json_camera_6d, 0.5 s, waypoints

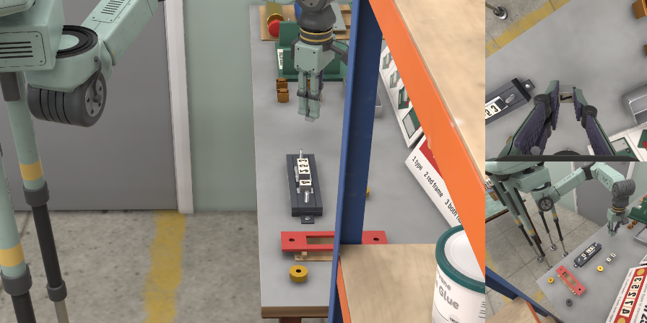R 144 -117 1536, 1 84 55, 49 -48 73, 20. Camera 1601, -1 -84 -54
{"arm": {"position": [0.144, -0.117, 1.536], "rotation": [-0.870, -0.263, 0.417, 0.493, -0.478, 0.726], "gripper": 0.020}}

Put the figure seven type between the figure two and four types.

{"arm": {"position": [0.132, -0.081, 1.453], "rotation": [-0.907, 0.230, -0.352, -0.421, -0.492, 0.762], "gripper": 0.010}}
